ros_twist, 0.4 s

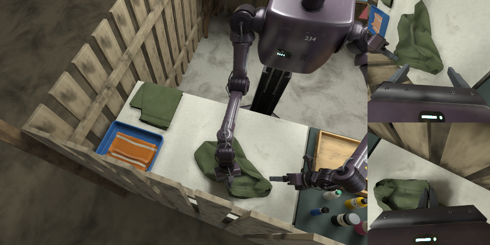R 645 -90 104, 41 25 -87, 53 -85 0, 4. L 546 119 148, 0 -61 -79, -40 73 -56, 101. Base. Camera 885 -120 1211, -39 -24 -89, -35 93 -9

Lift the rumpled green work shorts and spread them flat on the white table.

right_twist: {linear: {x: -0.011, y: -0.012, z: 0.045}, angular: {x: 0.07, y: -0.09, z: 0.00}}
right_gripper: {position: 0.006}
left_twist: {linear: {x: -0.004, y: 0.005, z: 0.017}, angular: {x: -0.12, y: 0.11, z: 0.15}}
left_gripper: {position: 0.104}
cmd_vel: {linear: {x: 0.000, y: 0.000}, angular: {z: 0.000}}
